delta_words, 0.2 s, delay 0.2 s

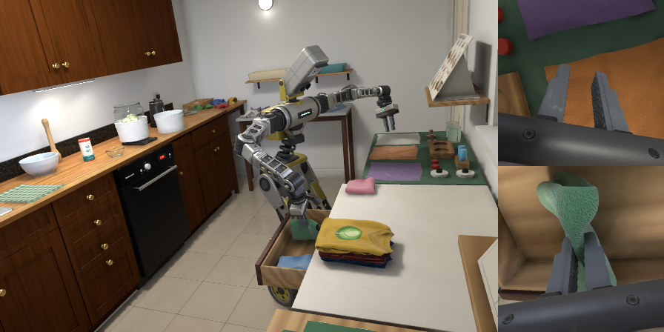R 124 708 1350, 13 96 24, -37 27 -89, 9. L 685 536 1958, 1 90 -43, -62 34 71, 24. Base. Camera 1501, -4 31 95, 99 14 0

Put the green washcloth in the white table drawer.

R left 14 down 21 near 32 tipaway 1 tipright 1 close 5 L right 0 B500500500
